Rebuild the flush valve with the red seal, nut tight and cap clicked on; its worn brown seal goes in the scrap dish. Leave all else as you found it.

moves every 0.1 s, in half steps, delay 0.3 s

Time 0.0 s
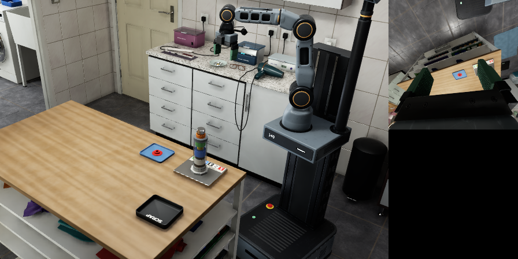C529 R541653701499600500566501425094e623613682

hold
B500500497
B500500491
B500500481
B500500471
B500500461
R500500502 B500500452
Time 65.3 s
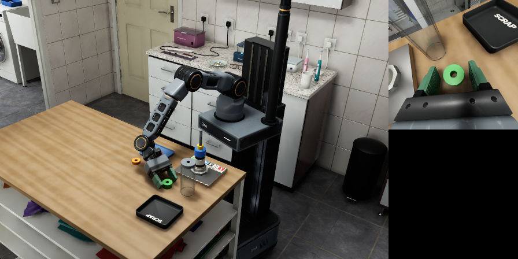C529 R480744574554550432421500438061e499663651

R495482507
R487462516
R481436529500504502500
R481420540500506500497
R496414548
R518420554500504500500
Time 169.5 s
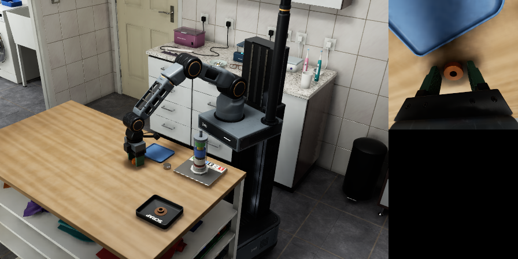C529 R442748617500600500560500420051e498652660

hold
R500500500500500500500
hold
hold
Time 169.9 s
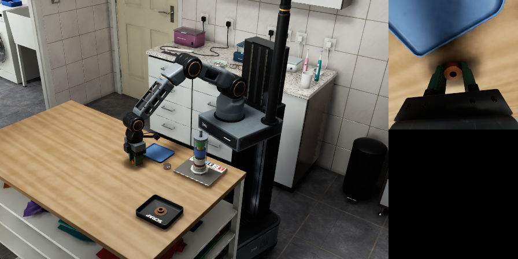C529 R442748617500600500560500420034e498652660

R500480500
R500458500
R502438500500504500500
R511432498500508500500
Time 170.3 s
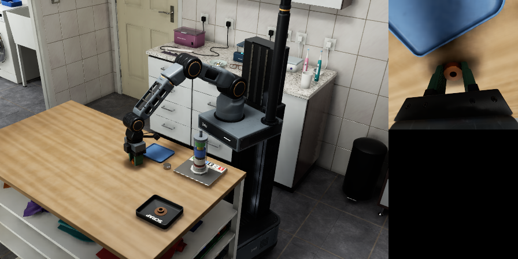C529 R442748617500600500560500420034e498652660

R528436492500508500500
R549444486500508500500
R570444481500510500500
R585442477500512500500
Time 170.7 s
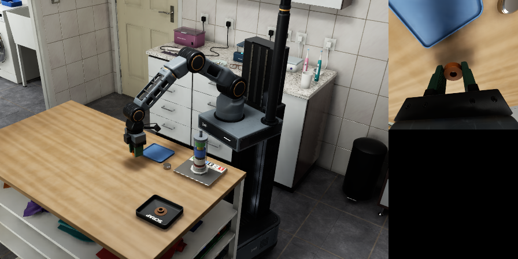C529 R444735617500600500557500418034e501645663

R589440476500512500500
R589438474500510498500
R589440474502510498500
R589440474502512498500
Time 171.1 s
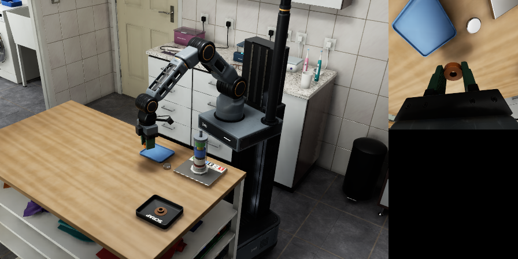C529 R459723613499600499551500414034e511635665

R589440476500512498500
R589440476500512500500
R589438474500512500500
R589440474500512500500
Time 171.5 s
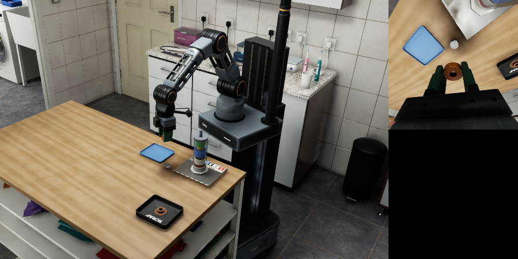C529 R478710608500600500544500410034e524626668

R587440476500512498500
R585442477500510498500
R570452479500508500500
R553468484500508500500
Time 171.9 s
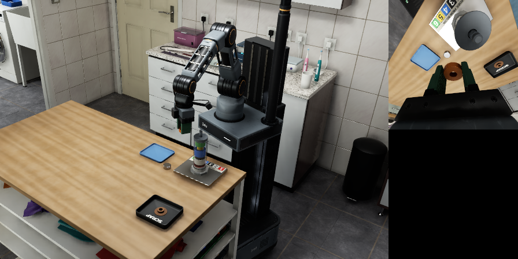C529 R497697603499600500536500407034e534620672

R532492491
R515512494
R505524497
R500526500
